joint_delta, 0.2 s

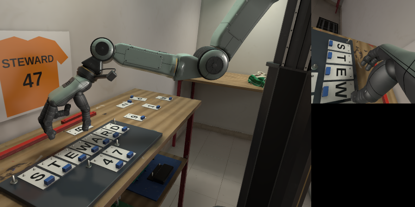R joints 14 23 77 17 -68 -28, 715 -87 77, -1 1 -100, 98 20 -1, 75, tips 20 9 149, 31 106 150, 8 100 150, -13 48 80. Torso joints 787. Base. Camera 689 551 381, -35 -88 -33, -94 35 6

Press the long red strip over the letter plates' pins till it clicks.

R502508487408540653482t500510500i500490500m500489500r500500500 B500500500
